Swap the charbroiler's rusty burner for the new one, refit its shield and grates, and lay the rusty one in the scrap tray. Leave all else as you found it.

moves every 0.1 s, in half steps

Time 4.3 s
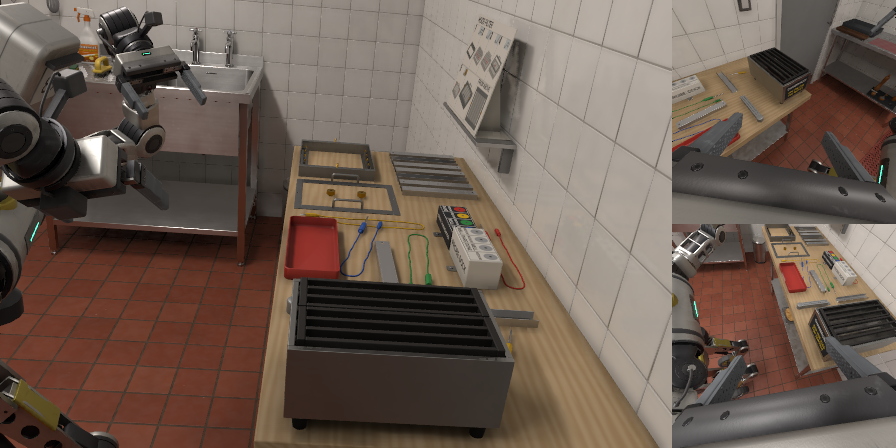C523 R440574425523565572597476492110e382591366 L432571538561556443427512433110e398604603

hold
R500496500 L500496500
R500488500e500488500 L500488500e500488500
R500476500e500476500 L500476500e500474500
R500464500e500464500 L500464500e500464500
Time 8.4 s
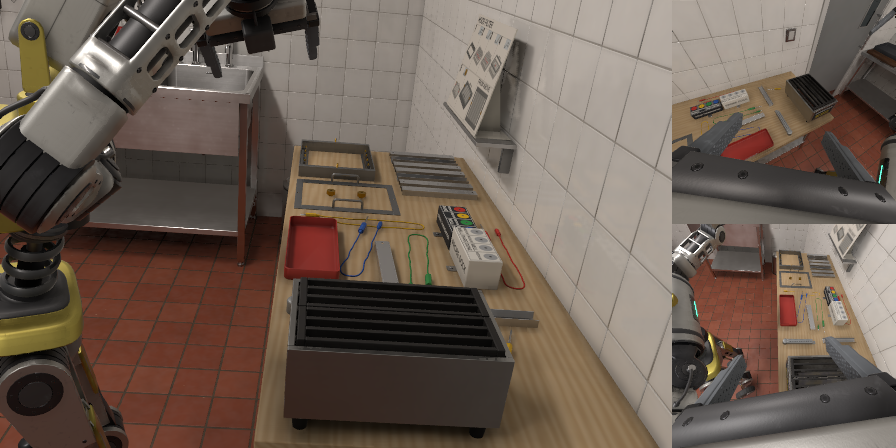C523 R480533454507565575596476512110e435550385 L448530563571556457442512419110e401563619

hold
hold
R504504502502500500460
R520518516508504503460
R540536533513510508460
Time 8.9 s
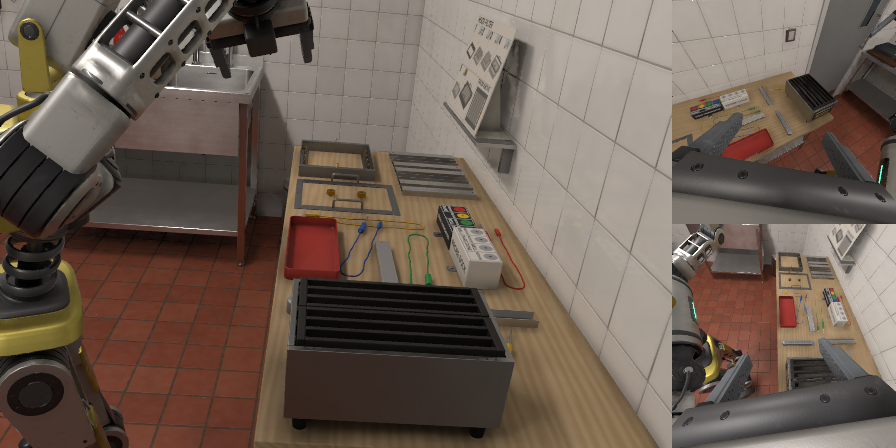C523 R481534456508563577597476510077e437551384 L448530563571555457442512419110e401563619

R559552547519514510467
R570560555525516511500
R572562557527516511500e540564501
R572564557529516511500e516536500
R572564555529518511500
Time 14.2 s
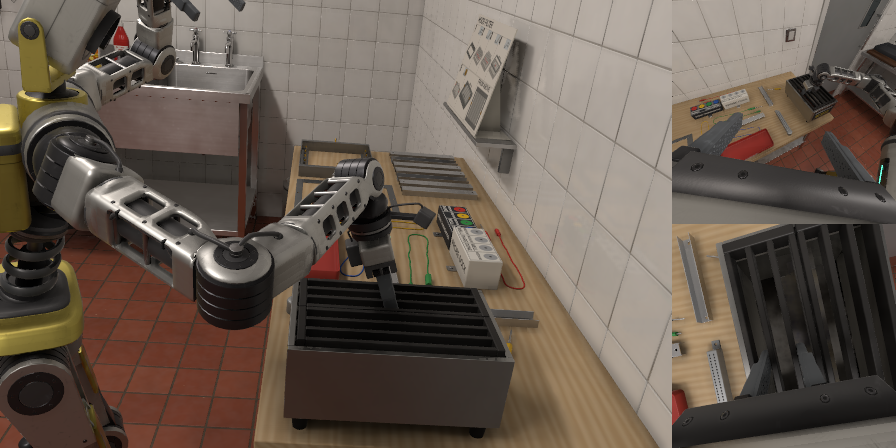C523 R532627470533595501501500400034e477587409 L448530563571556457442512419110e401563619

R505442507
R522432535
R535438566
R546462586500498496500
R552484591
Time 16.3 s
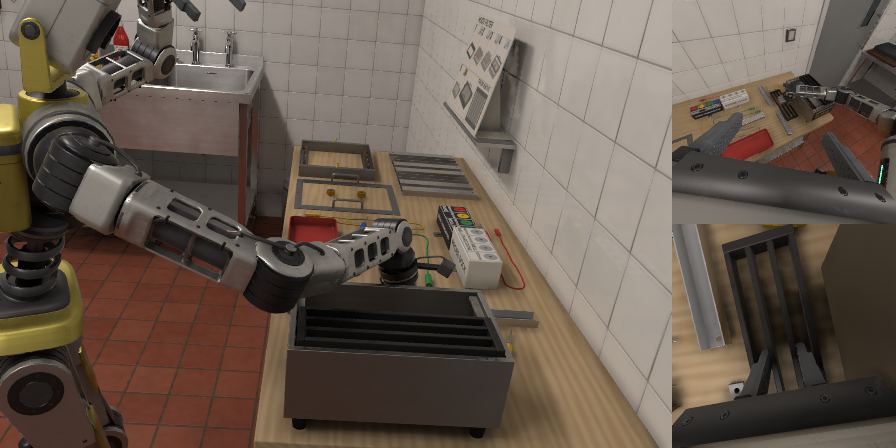C523 R550662500533595500500500400034e487603444 L449530563571556457442512419110e401563619

R498506500500500500510
R498506500500500500509
hold
hold
R498488500
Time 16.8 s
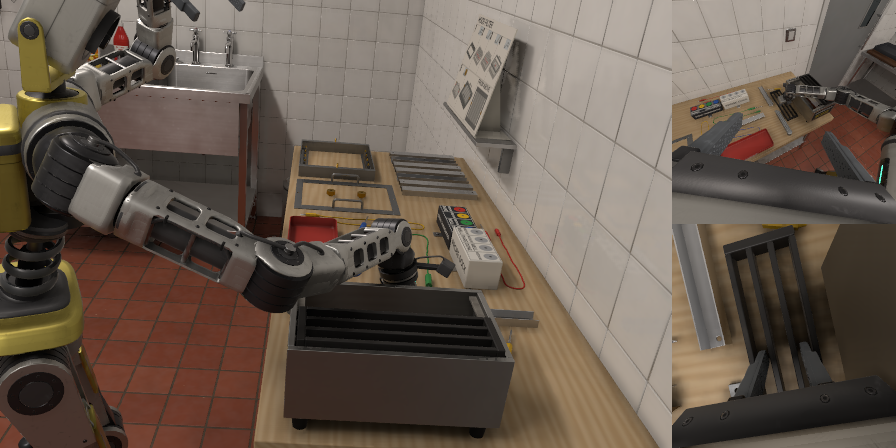C523 R550662500533594500501500400043e487603444 L448530563571556457442512419110e401563619

R498460500
R500428498
R500408500
R500400500
R500398500
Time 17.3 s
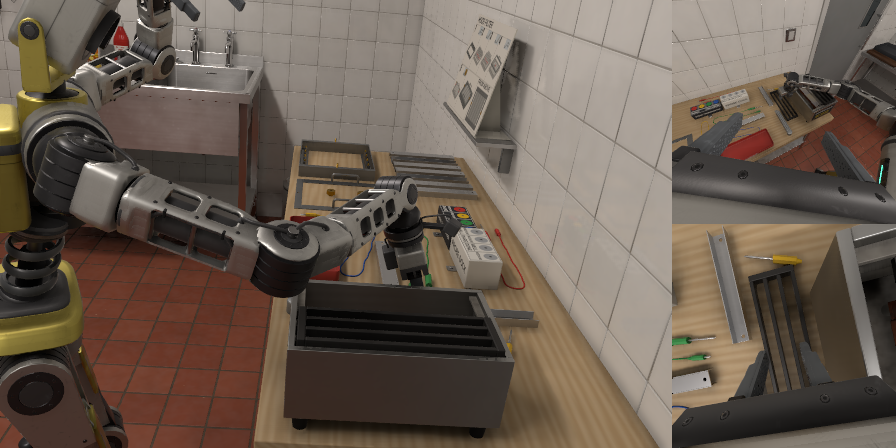C523 R550640500533594500501500400043e489595442 L448530563571556457442512419110e401563619

R499398492
R494400479
R487416456
R476438433
R470462414
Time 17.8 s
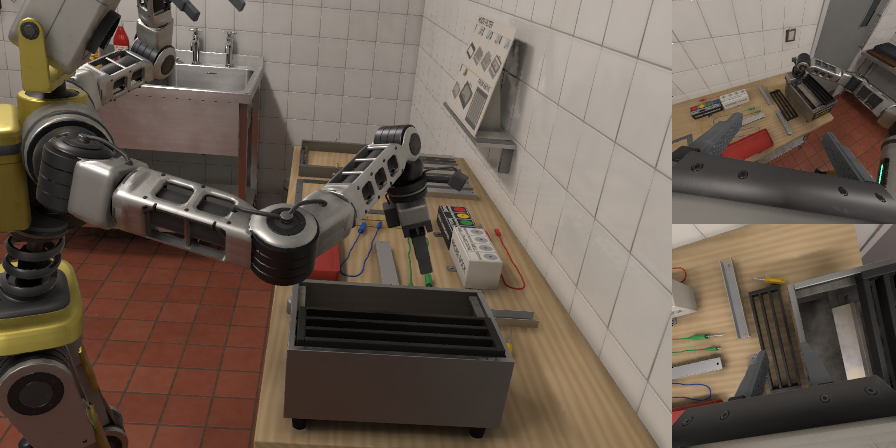C523 R546618488533594500501500400043e489586433 L448530563571555457442512419110e401563619

R469484406
R467498402
R467500402
R467500404
R467500404
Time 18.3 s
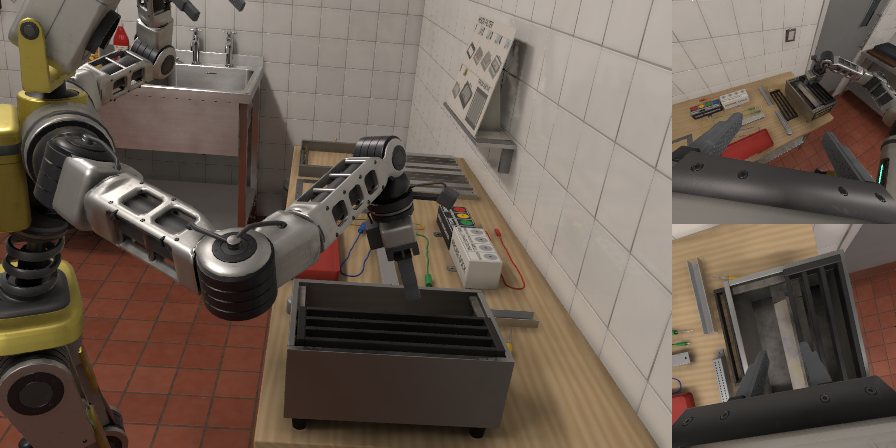C523 R538616464533594500501500400043e478584409 L448530563571555457442512419110e401563619

R470502412
R476502429
R483506452498500500500
R491512473
R495514487500500500500
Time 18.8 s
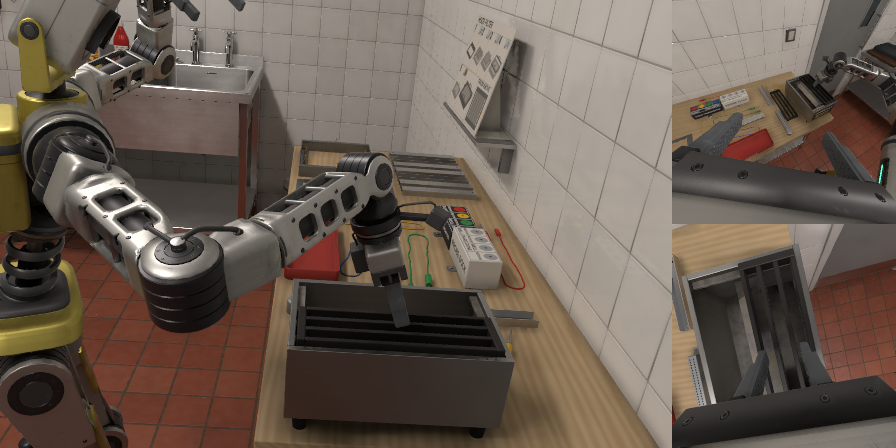C523 R532618447533594500501500400043e466581396 L448530563571556457442512419110e401563619

R499512494
R500508498
R500506500
R500504500
R500502500
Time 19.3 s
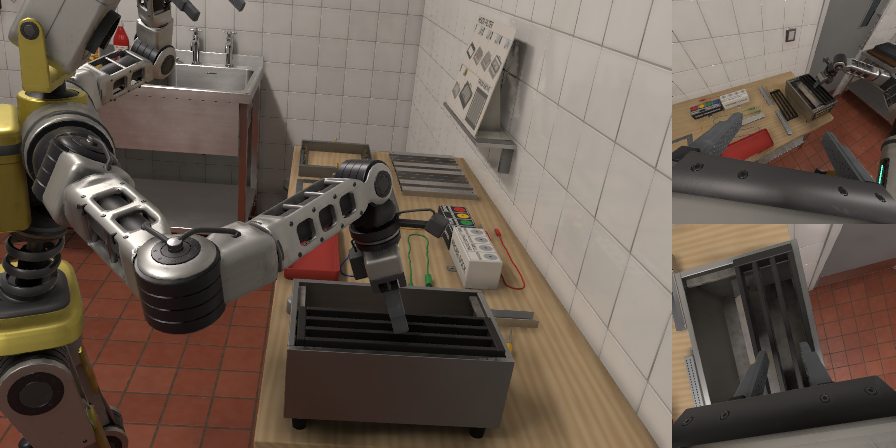C523 R532620447533594500501500400043e465580395 L448530563571556457442512419110e401563619

hold
hold
R502514502
R504528502
R504532502
R502530500
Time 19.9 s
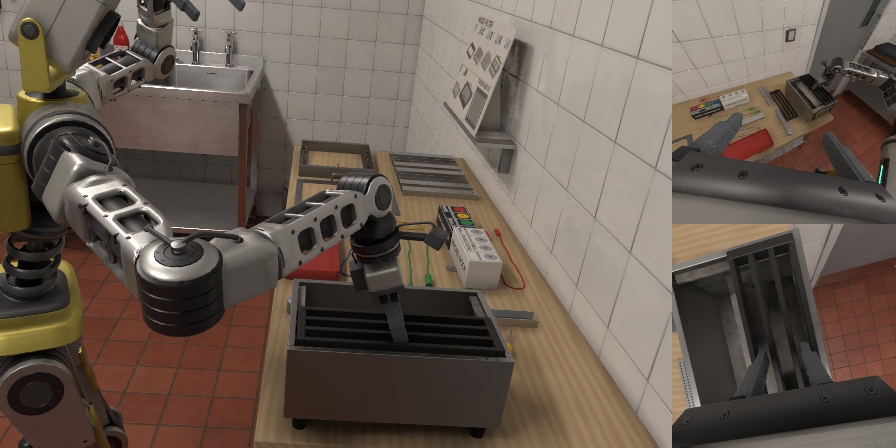C523 R533626447533594500501500400043e465581395 L448530563571556457442512419110e401563619

R500518500
hold
R500500500
R500500500500500500460
R500500500500500500460
R500500500500500500465
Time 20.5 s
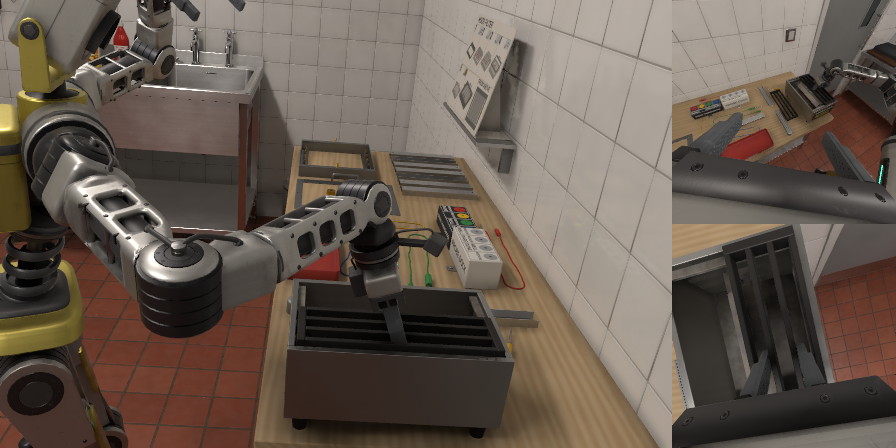C523 R533627447533594500501500400034e465582395 L448530563571556457442512419110e401563619

hold
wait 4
R500468502
R503440508
R517430542
R523440579e558506557
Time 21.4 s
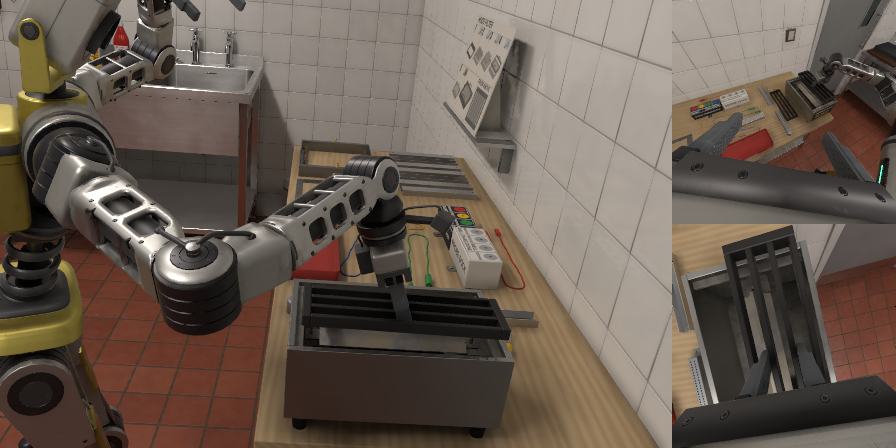C523 R535619453531595500500500400034e469582398 L448529562571556457442512419110e401563619

R531462600
R534476603
R532488602
R532490602
R530494602
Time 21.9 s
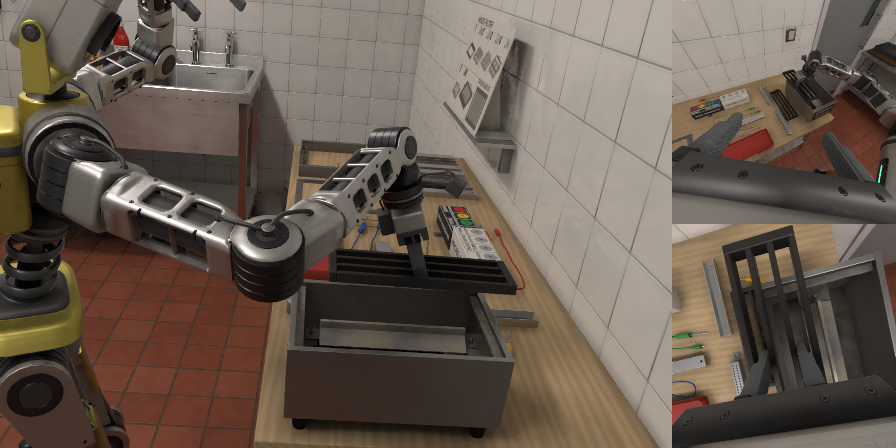C523 R544617480532595499500499400034e485585421 L449530563571556457442512419110e401563619

R531500600
R528522590
R521550575
R513576546
R505588523
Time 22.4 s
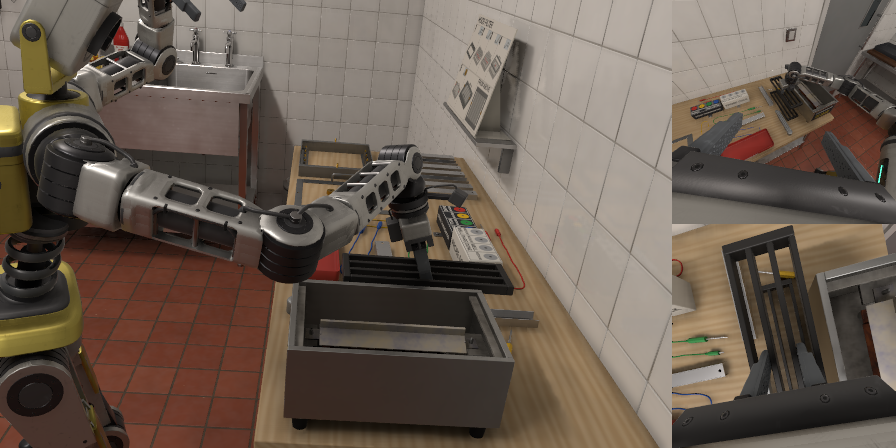C523 R551632499533595500500499400034e491589441 L449530563571556457442512419110e401563619

R501594506
R498592502
R498578500
R498558500
R498536498
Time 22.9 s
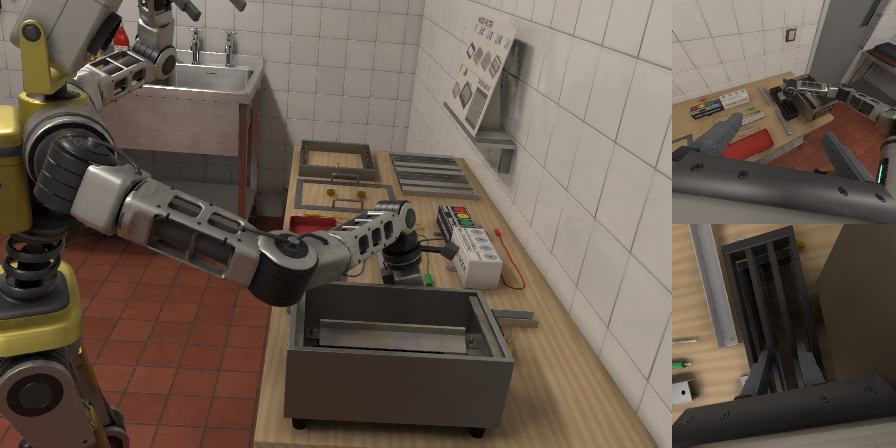C523 R551655500533595500501500400034e488599443 L449530563571556457442512419110e401563619

R496522500
R498506500
hold
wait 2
R498502500500500498510
R498502500500500498509
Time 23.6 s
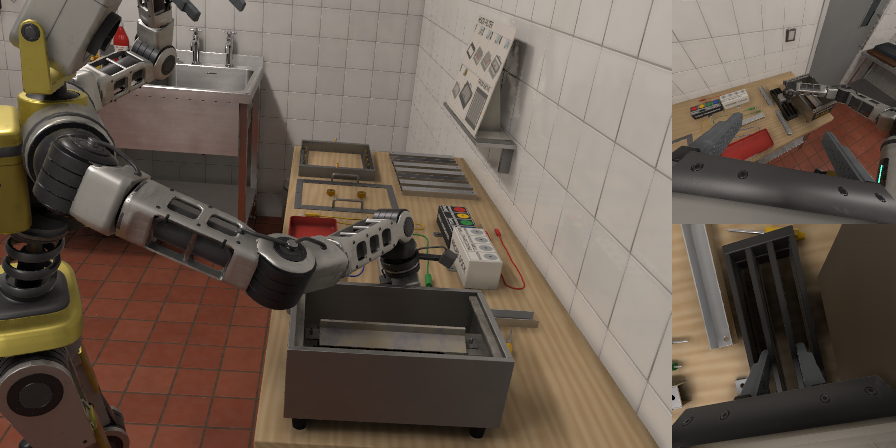C523 R551658500533594500501500400036e488601443 L448530563571556457442512419110e401563619

hold
hold
R500488498
R500454500
R500422500
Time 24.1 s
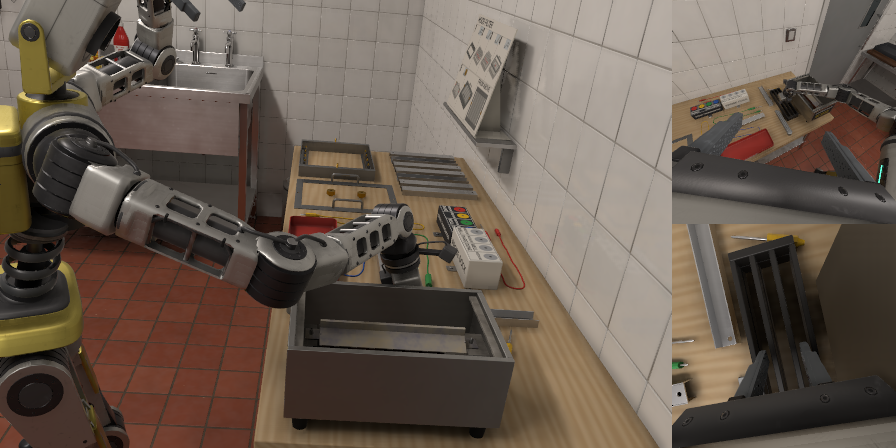C523 R551653500534594500501500400043e488599443 L448530563571556457442512419110e401563619

R498402500
R497394494
R494392485
R486406466500500502478
R473428440
